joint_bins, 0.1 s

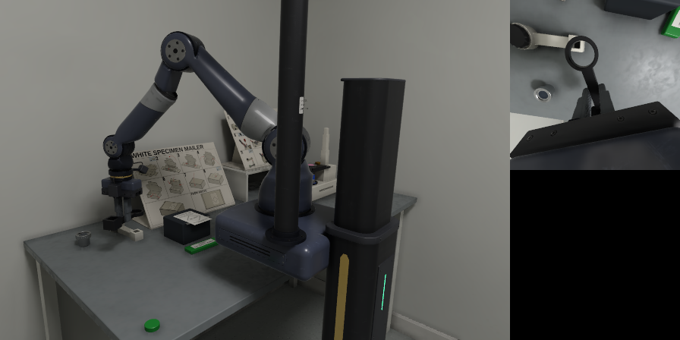R joints -28 56 80 0 44 91, 503 235 872, 0 0 -100, -89 -46 0, 17. Torso joints 571. Base. Camera -486 733 1265, 65 -73 -22, -74 -67 2

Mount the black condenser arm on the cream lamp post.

135 120 132 130 131 104 0 128 128 128 128
